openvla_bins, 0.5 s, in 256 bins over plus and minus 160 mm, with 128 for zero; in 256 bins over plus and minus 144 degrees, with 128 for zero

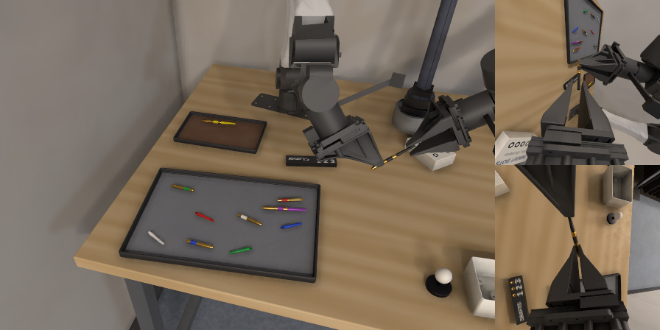R 234 -9 759, 50 84 21, 0 25 -97, 6. L 296 -31 751, -86 38 34, -49 -81 -32, 16. Camera 1398, 0 -77 -64

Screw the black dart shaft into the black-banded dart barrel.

128 128 128 128 128 128 3 129 129 131 160 112 121 55
